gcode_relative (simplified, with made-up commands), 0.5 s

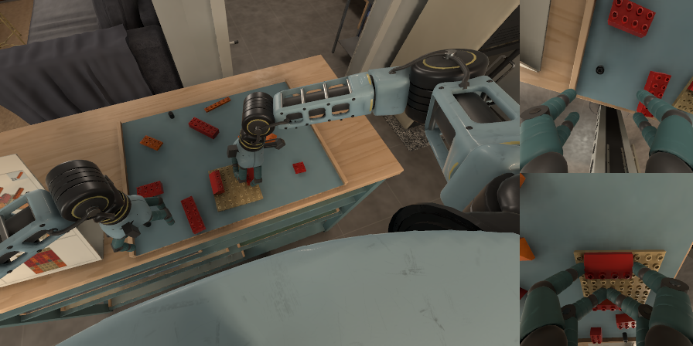R 408 -73 869, 0 22 -98, -100 2 1, 56, tips 18 -33 130, 19 39 131, -19 6 125, -19 -5 125. L 319 180 915, 0 0 -100, 32 -95 0, 80, tips 18 48 131, 19 -48 131, -19 -48 131, -19 48 131. Base. Head -19 63. Camera 111 -20 1446, 43 -15 -89, -33 -95 0

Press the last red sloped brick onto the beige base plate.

T1 G91 G1 X0.1 Y-0.3 Z1.9 A0.0 B0.0 C0.0 S41.4
T1 M100 (thumb) 0.0 -3.0 1.6
T1 M100 (index) 0.0 5.2 3.7
T1 M100 (middle) 0.0 1.5 1.9
T1 M100 (ring) 0.0 -2.2 1.4
T2 G91 G1 X-0.4 Y0.0 Z-0.1 A-0.1 B0.1 C0.0 S80.3
